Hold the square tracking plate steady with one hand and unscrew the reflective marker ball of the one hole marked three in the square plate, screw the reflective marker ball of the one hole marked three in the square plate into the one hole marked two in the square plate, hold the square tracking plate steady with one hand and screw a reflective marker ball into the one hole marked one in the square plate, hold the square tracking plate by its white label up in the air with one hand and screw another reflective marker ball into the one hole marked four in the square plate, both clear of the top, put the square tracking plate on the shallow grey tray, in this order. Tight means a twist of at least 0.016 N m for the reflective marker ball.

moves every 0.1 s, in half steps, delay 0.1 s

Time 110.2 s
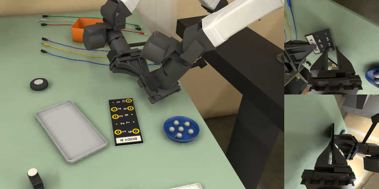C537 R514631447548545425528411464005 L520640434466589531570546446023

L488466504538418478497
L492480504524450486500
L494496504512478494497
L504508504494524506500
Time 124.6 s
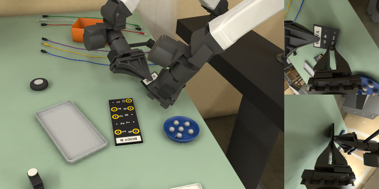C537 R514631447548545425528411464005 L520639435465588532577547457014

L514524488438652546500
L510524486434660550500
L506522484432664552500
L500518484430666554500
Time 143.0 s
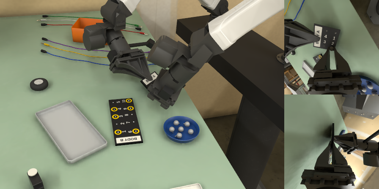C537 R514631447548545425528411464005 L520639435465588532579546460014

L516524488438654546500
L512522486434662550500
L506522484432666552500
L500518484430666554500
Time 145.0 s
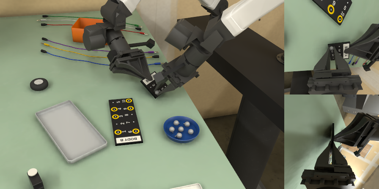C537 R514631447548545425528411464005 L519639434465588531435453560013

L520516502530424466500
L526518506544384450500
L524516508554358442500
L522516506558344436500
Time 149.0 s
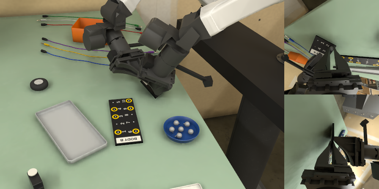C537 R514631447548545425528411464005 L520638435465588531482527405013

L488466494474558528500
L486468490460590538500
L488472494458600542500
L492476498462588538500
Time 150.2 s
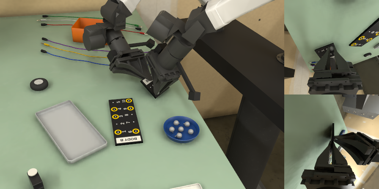C537 R514631447548545425528411464005 L520639434465588531413482454013

hold
hold
L484474502476556528500
L478472502462590540500
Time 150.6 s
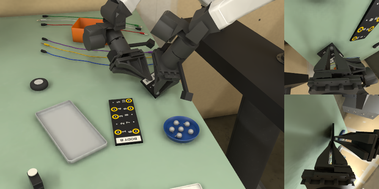C537 R514631447548545425528411464005 L520639434465588531407472475013

L484474502458600544500
L490478500462590538500
L492478500472564530500
hold
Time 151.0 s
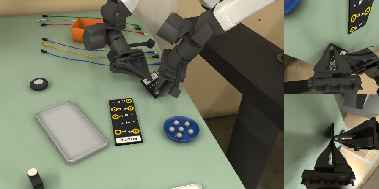C537 R514631447548545425528411464005 L520639434465588531409460513013

hold
L486472504478552528500
L482470508466580540500
L486474504466586540500
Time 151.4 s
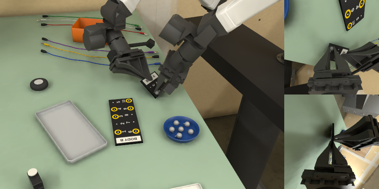C537 R514631447548545425528411464005 L519639434465588531416456531013

L492476498472574534500
L494476498482552524500
L496476500
hold
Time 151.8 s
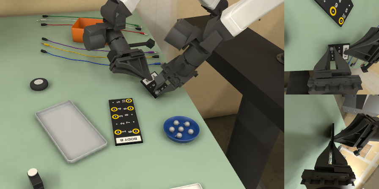C537 R514631447548545425528411464005 L519639433464588531434453558013

L498476502500512508500
L498476502502508506515
hold
hold
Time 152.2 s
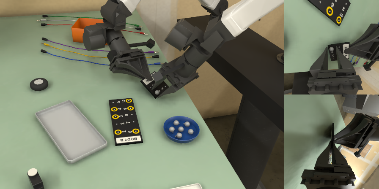C537 R514631447548545425528411464005 L519639434464588531437452561028

hold
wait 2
L512472492502502502500
L522462484502502498500
L530450480504498496500
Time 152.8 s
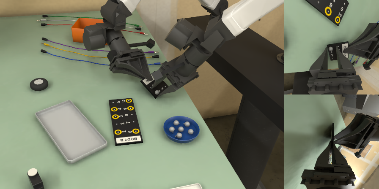C537 R514631447548545425528411464005 L519637433464588531438452562028

L532446476508492494497
L538454472522472486500
L544468464540450476500
L552480452560424464500
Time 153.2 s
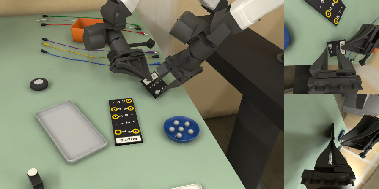C537 R514631447548545425528411464005 L521631431463587533434450557028

L554486442576404456500
L554486436584396452497
L552482440590394452500
L546478442592396452500
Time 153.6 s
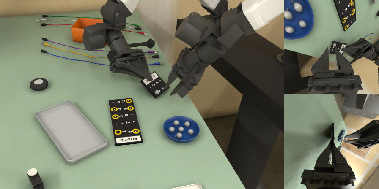C537 R514631447548545425528411464005 L528630420462582542412454510022

L544474444592402454500
L540474446590410456500
L536480448582420460500
L528500458566438468497
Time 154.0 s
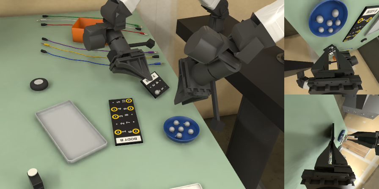C537 R514631447548545425528411464005 L534629407455573552414481453022

L522522472548458478500
L518536488530478486500
L514546502516492490500
L512544508508500492500
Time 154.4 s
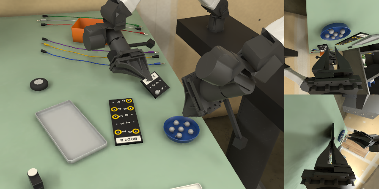C537 R514631447548545425528411464005 L537631401450566556426501433019

hold
hold
hold
L500518512502504504500
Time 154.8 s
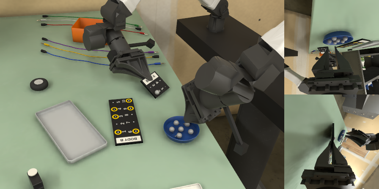C537 R514631447548545425528411464005 L537634401452567557426503433019

L500526518500508506500
L504532520500510504500
L508536522
L508530518502508500500
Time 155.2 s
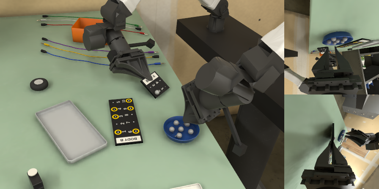C537 R514631447548545425528411464005 L537636402451566557425502434019

hold
L504514510
hold
L504512510
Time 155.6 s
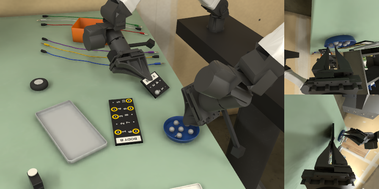C537 R514631447548545425528411464005 L537638403452566557424501435019

L504518510502502498500
L504526510502502496500
L506532510504500494500
L510534510504500492500
L510528508
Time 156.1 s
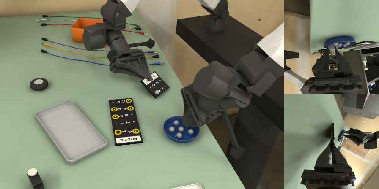C537 R514631447548545425528411464005 L537639403452566557424502435019

hold
hold
hold
L508516508502498496495
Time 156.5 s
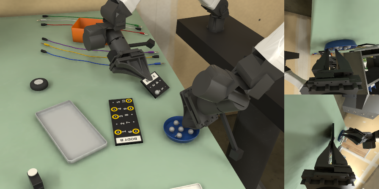C537 R514631447548545425528411464005 L537640403453567558424503435019

hold
L510516508502500496495
L508514506502500496500
L508514506
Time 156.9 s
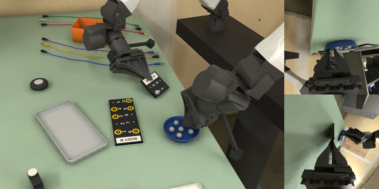C537 R514631447548545425528411464005 L537640403452567558425503434012

hold
L508514506502500496496
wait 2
L506474506
L502440506502500500500
L498420504500500502500
L486408502500500508500
L480422502
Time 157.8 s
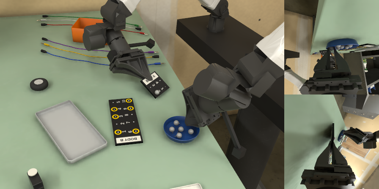C537 R514631447548545425528411464005 L539636404453567558425504434012

L486452502500500506500
hold
hold
L506500530518470464500
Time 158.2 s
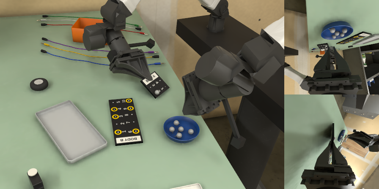C537 R514631447548545425528411464005 L536630403451565557425501434012

L506510556536438432500
L498510578550412406500
L492512588556396392500
L494512588554388388500
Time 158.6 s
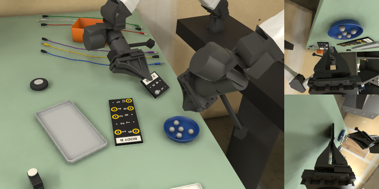C537 R514631447548545425528411464005 L535630412456569557448532421012

L494508586550386388500
L490506586546386392500
L488508586542386396500
L486512584538386398500
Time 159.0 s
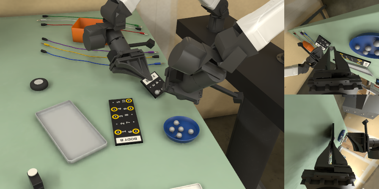C537 R514631447548545425528411464005 L534630423463575555501560420012

L484514582534386402500
L480516580528390408500
L478518574524398418500
L474522564516418436500
